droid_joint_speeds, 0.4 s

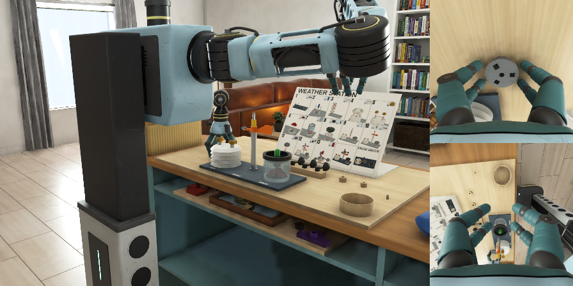R joints 98 80 -74 115 -77 111 42, 385 -350 1188, -1 0 -100, -100 6 1, 34, tips 19 -25 131, 19 25 131, -19 24 131, -19 -25 131. L joints 73 47 -96 90 -102 72 41, 491 234 889, 0 0 -100, 100 -8 0, 60, tips 18 38 131, 19 -38 131, -19 -38 131, -19 38 131. Torso joints 787. Base. Camera -542 -847 1292, 66 71 -23, 73 -68 -2

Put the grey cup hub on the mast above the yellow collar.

[0.00, 0.00, 0.00, 0.00, 0.00, 0.00, 0.00, 0.70, 0.000, 0.000, 0.000, 0.000, 0.000, 0.000, 0.000, 0.000, 0.000, 0.000, 0.000, 0.000, 0.00, 0.00, -0.01, 0.00, 0.00, 0.00, 0.00, 0.51, 0.000, -0.015, 0.001, 0.000, 0.011, 0.000, 0.000, 0.013, 0.000, 0.000, -0.006, 0.000, 0.000, 0.000, 0.000, 0.000]
